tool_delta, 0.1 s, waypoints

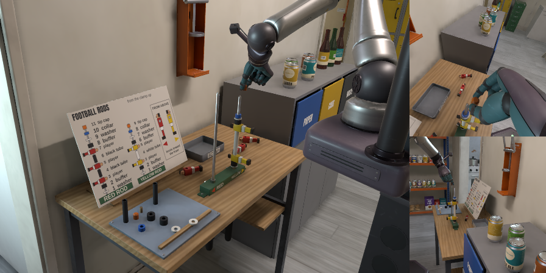R 146 318 1138, -35 90 27, 62 0 79, 4, tips 16 34 124, 16 59 125, 7 45 62, -10 42 56, -22 42 51. Base. Camera 652, 2 41 91, 100 -4 0

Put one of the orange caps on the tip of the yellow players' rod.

R505500507500500499496t501510497i501490497m500499501r500500500l501499501 B500500500
